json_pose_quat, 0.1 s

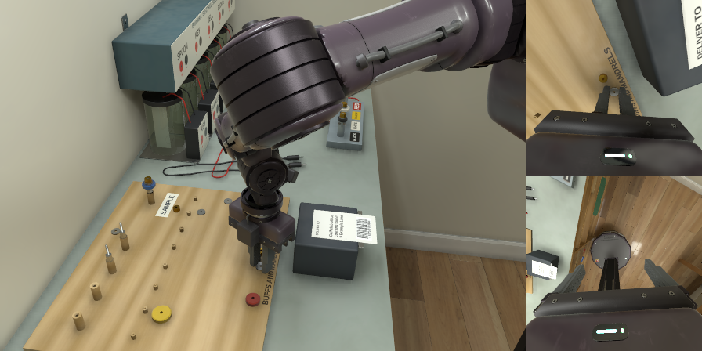R 300 -67 323, 0 0 -100, 0 -100 0, 110. L 192 447 21, 0 0 -100, -84 -54 0, 17. Base. Camera -377 631 635, 78 -25 -58, -30 -95 1
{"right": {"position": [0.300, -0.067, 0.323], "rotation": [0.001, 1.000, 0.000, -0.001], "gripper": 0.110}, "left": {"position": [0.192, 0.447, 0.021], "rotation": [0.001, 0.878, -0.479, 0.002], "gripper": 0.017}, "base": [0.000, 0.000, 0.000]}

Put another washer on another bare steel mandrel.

{"right": {"rotation": [0.000, 1.000, 0.000, 0.000]}, "left": {"position": [0.192, 0.447, 0.031], "rotation": [0.002, 0.880, -0.475, 0.002], "gripper": 0.000}}
